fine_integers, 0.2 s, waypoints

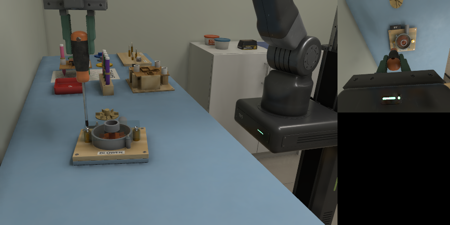R 684 159 1051, 0 1 -100, -99 15 0, 31. Base. Camera 682 799 1172, -26 -89 -38, -96 27 3
68371,15898,105123,-20464,23792,70,3101,0,0,0

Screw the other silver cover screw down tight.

68433,15837,105127,-25564,18101,50,2128,1,19,1
